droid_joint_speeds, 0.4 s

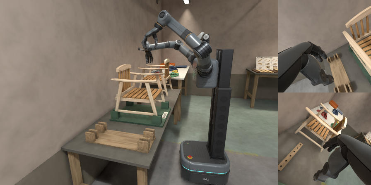R joints 127 63 -119 82 100 -107 127, 608 -358 516, 0 0 -100, -17 -99 0, 80, tips 17 -2 124, 28 95 125, 6 95 124, -17 95 121. L joints 126 95 -77 102 104 -96 37, 496 321 693, -1 0 -100, -100 -2 1, 55, tips 17 -11 124, 27 -82 125, 6 -82 125, -16 -82 121. Torso joints 589. Base. Camera 346 1583 703, 19 -94 -27, -98 -18 -4

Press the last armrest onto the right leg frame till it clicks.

done
